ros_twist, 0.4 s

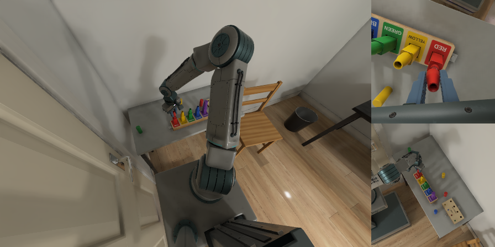R 510 29 132, 4 -7 -100, -47 88 -8, 21. Base. Head -19 55. Camera -9 125 775, 54 -18 -82, -32 -95 0

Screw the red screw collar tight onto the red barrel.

twist: {linear: {x: -0.003, y: 0.004, z: 0.013}, angular: {x: -0.16, y: -0.08, z: 0.00}}
gripper: {position: 0.017}
cmd_vel: {linear: {x: 0.000, y: 0.000}, angular: {z: 0.000}}
head: {pan: 0.00, tilt: 0.00}
